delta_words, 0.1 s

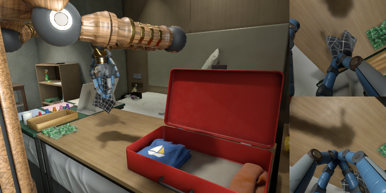R -231 223 1027, 3 100 5, -66 -2 75, 6, tips 0 -11 179, 9 2 179, -2 14 179, -11 1 178. L -281 131 1244, 1 100 0, -47 0 -88, 0, tips 0 11 182, 116 0 177, -1 -7 182, -115 0 177. Base. Camera 502, -1 23 97, 100 4 0

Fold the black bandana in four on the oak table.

R right 10 down 3 near 8 ccw 4 tipright 1 close 6t500504498i496500498m500494498r503499498 L left 9 up 7 near 3 cw 6t500476486i500500500m501530482r500500500 B500500500
